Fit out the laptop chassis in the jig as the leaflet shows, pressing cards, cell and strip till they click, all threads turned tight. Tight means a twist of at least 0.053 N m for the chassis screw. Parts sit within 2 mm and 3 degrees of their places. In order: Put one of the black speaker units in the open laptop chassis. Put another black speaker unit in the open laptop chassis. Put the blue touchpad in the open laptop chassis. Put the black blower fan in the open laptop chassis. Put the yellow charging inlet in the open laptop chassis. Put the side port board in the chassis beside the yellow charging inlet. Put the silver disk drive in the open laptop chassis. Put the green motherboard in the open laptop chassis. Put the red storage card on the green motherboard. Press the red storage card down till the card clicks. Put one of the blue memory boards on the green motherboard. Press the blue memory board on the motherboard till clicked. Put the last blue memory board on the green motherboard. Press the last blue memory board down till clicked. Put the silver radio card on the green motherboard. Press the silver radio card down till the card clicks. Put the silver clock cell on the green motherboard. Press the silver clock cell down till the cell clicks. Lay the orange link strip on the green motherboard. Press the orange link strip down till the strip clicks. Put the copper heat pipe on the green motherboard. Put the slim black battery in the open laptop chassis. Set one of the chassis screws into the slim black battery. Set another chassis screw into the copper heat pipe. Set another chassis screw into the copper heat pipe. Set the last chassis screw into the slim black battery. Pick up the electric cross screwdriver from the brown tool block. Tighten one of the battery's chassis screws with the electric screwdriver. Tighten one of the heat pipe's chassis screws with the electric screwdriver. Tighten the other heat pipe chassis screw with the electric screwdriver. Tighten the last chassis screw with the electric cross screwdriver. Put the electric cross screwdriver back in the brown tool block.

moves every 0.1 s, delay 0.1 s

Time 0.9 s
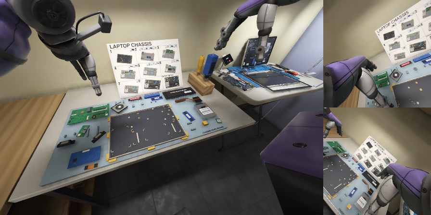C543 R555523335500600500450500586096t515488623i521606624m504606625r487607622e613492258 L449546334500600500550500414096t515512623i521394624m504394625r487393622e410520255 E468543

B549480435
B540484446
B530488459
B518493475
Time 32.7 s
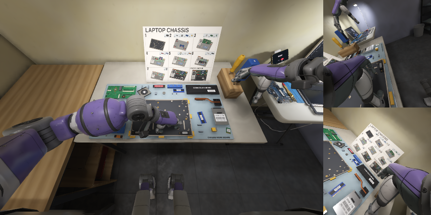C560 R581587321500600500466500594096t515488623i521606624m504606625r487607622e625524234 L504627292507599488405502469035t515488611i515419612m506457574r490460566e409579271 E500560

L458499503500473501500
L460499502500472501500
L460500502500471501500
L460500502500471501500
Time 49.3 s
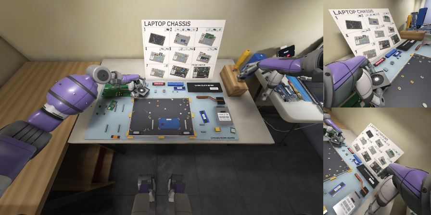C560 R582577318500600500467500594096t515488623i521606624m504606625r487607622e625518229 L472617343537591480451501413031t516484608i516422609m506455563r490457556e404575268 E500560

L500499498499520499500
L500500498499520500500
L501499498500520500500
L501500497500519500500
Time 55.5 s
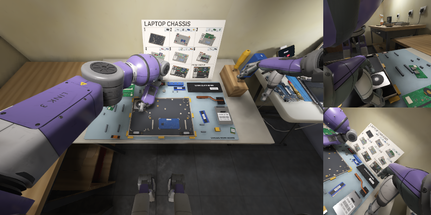C560 R583577318500600500467500594096t515488623i521606624m504606625r487607622e625518229 L470624327449586496500505600031t516484608i516422609m506455563r490457556e461554300 E500560

hold
hold
hold
Lt499496500i501505499
L500501501t500501500i500501500
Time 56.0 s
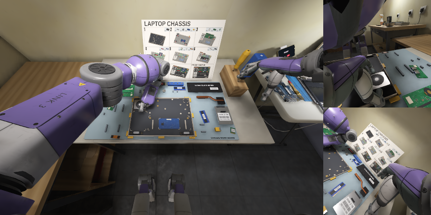C560 R582577318500600500467500594096t515488623i521606624m504606625r487607622e625518229 L470624326449586497501504600031t516484608i516422609m506455563r490457556e460555300 E500560

Lt500501501i500499501
Lt499502503i499498503
Lt499502503
Lt499502503i500499503
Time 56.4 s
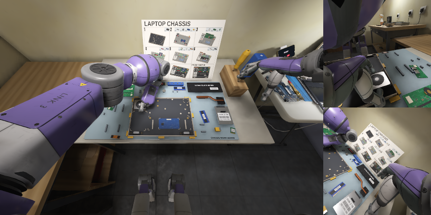C560 R582577318500600500467500594096t515488623i521606624m504606625r487607622e625518229 L470624327449586496500504600032t517485610i515420611m506455563r490457556e461555300 E500560

hold
Lt498503502
L498499500
L498492500t497504501
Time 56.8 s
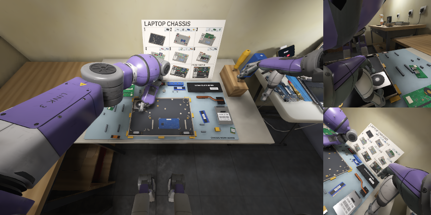C560 R582577318500600500467500594096t515488623i521606624m504606625r487607622e625518229 L470624327449586497501504600033t517485612i516420613m506455563r490457556e461555300 E500560

L499490500
L500493500500500500500t499501500i499499500m500501504r500501503
Lt500500499m500500506r500501505
Li500499500m500500506r500501506
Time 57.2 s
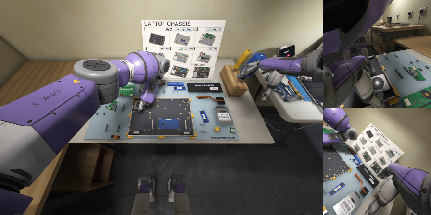C560 R583577317500600500467500594096t515488623i521606624m504606625r487607622e625518229 L470621327449586497501504600036t515489613i515419613m506456565r490458557e458553301 E500560

Lm500500506r500501506
Rm500499500 Lm500501505r500501505
Ri498500500m500485500r500492501 Lm500501504r500501504
Ri496500500m500453485r500462496
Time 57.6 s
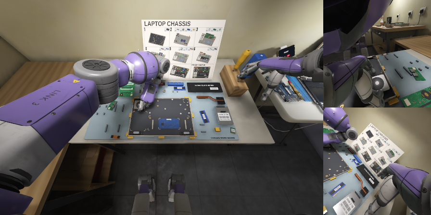C560 R583577317500600500467500594096t515488623i521606624m504606625r487607622e625518229 L470621327449586497501504600036t515488612i515419613m506456573r490459564e458553301 E500560

Ri495500500m501444465r502437471 Lm500500501
Ri496500500m502456453r502445450
Rm502481463r503470453
Rr501494471
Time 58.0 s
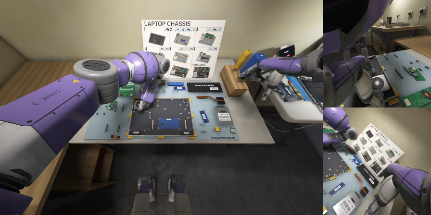C560 R582577317500600500467500594073t515488623i516605624m505546586r489541585e625518229 L470621327449586497501504600036t515488612i515419613m506457574r490460566e458553301 E500560

hold
Rr500501495
R499502499t500505501i500490501m500500499 L498497501500497500500
R497506496500499500500t500511502i500484501 L493490501500491498500
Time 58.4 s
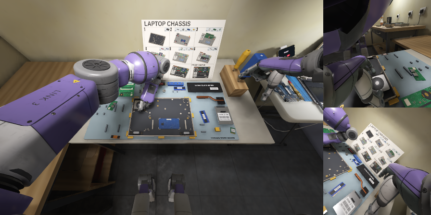C560 R582577318500600500467500594072t515488623i515605624m506544575r490540567e625518229 L470621327449586496500504600036t515488612i515419613m506457574r490460566e458553301 E500560

R496510493500497500500t500512501i500484497 L487486502501482496500
R494512491500496500500t500511499i500487489 L481487503502471494500
R493515490500493500500t500510494i501488483 L480490503502463493500
R492517489500489500500t500511488i501490486 L480492503503459493500
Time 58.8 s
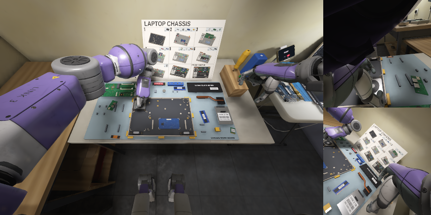C560 R581581315500600500463500593047t515502624i516584618m506544574r490540566e625517228 L464616327458589484470503595036t515488612i515419613m506457574r490460566e448551302 E500560

R492518488500486501500t501512484i501490493 L481494503505458493500e440497488
R492518487499484501500t501510487i500497498 L482495502506457493500e435497481
R492517488499483501500t501512492i500495500 L483494501507456494500
R492516489499482501500t499505499i500495498m500500499r500500499 L484495500508458496500
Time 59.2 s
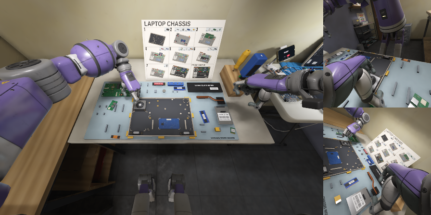C560 R577588310499600499445500583027t517516608i517574608m506544574r490540566e625517228 L458614328481594472421503562036t515488612i515419613m506457574r490460566e424550298 E500560

R493516489499481501500t500502499i500498500m500499500r501500500 L484496500508457497500
R493515490499481501500t500502499i500499500r501500500 L484496500509456498500e442494455
R494515490499481501500m500500501r500500501 L485496499509457499500e449490454
R493515490499480501500t500506498i501493498m500500499r499500499 L485496499509457500500e455487453
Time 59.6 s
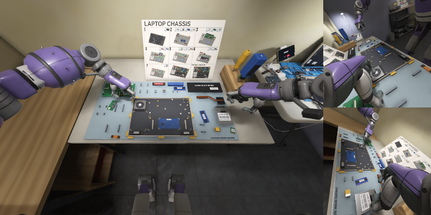C560 R574595305498600498425500566020t516521606i517571607m506543574r491540566e625520230 L452612328500598478400501505036t515488612i515419613m506457574r490460566e399550283 E500560

R493515490499480500500t500501500i500500501m500501500r499500500 L485497499509457502500
R494515491499481500500i500501501 L485497499508458503500
R494515490498481500500 L484496498507459504500
R494515490498482500500 L483495498506461505500
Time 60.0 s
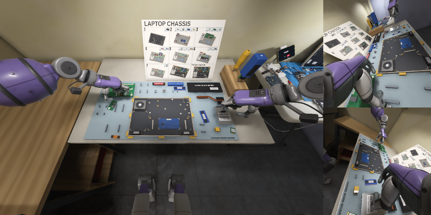C560 R571601301498600496409500542018t517524606i517570608m506544574r490540566e625526233 L446610329505600492416500446036t515488612i515419613m506457574r490460566e383543265 E500560

R493516490499483500500 L483493500505466504500
R493518490499483500500 L482493501504474503500
R493519490499483500500 L484495502502484502500
R492519489499485500500 L491498501501493501500
